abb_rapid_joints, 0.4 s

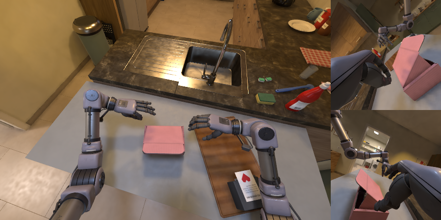R joints 12 26 113 97 -80 -39, 454 -147 1041, -4 65 -76, 32 72 61, 81, tips 15 -1 124, 25 95 125, 5 95 126, -15 95 122, -38 92 108. L joints 36 9 82 76 -106 -71, 553 130 1001, 3 -45 -89, 13 89 -44, 36, tips 17 -40 124, 21 -51 123, 5 -131 118, -18 -127 113, -43 -116 92. Torso joints 498. Base. Head 0 58. Camera 229 0 1597, 53 0 -85, 0 -100 0
T_ROB_R: MoveAbsJ [12.3,26.3,112.9,97.4,-80.0,-38.5], vmax, fine, tool0;
T_ROB_R: g_MoveTo 80.6;
T_ROB_R: Set_thumb [14.9,-0.6,124.4];
T_ROB_R: Set_index [24.9,94.8,125.5];
T_ROB_R: Set_middle [5.0,95.2,125.6];
T_ROB_R: Set_ring [-15.1,94.8,121.7];
T_ROB_R: Set_little [-37.6,92.4,107.8];
T_ROB_L: MoveAbsJ [35.8,8.6,82.2,76.0,-106.1,-71.2], vmax, fine, tool0;
T_ROB_L: g_MoveTo 36.0;
T_ROB_L: Set_thumb [16.8,-40.2,123.8];
T_ROB_L: Set_index [20.8,-50.9,122.7];
T_ROB_L: Set_middle [5.0,-131.5,118.3];
T_ROB_L: Set_ring [-18.2,-126.8,112.9];
T_ROB_L: Set_little [-43.0,-116.4,92.1];
Set_torso [498.2];
Set_base [0.0,0.0,0.0];
Set_head [0.0,58.0];

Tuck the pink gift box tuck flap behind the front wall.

T_ROB_R: MoveAbsJ [11.2,21.7,121.5,89.3,-74.0,-25.5], vmax, fine, tool0;
T_ROB_R: g_MoveTo 96.0;
T_ROB_R: Set_thumb [14.9,-11.6,123.4];
T_ROB_R: Set_index [26.2,105.5,124.5];
T_ROB_R: Set_middle [5.0,106.5,125.6];
T_ROB_R: Set_ring [-16.1,105.8,121.7];
T_ROB_R: Set_little [-39.3,102.4,103.6];
T_ROB_L: MoveAbsJ [45.2,-3.8,62.1,58.7,-102.0,-74.6], vmax, fine, tool0;
T_ROB_L: g_MoveTo 20.6;
T_ROB_L: Set_thumb [17.9,-44.8,122.3];
T_ROB_L: Set_index [20.8,-47.4,121.3];
T_ROB_L: Set_middle [5.0,-131.3,118.2];
T_ROB_L: Set_ring [-18.7,-126.8,112.9];
T_ROB_L: Set_little [-43.5,-117.5,90.9];
